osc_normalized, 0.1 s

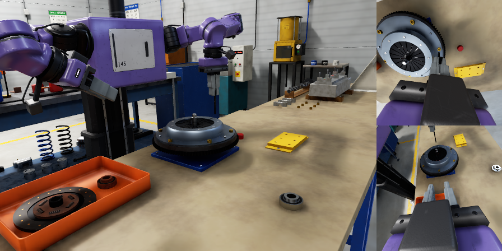R 427 -320 264, -4 85 -53, 100 5 0, 26. L 397 136 197, 0 0 -100, 38 92 0, 5. Base. Camera 994 -668 361, -65 71 -28, 75 66 -5

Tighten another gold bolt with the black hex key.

[0.000, 0.000, 0.000, 0.000, 0.000, 0.000, 0.44, 0.007, -0.074, 0.079, 0.004, 0.002, 0.032, 1.00, 0.000, 0.000, 0.000]
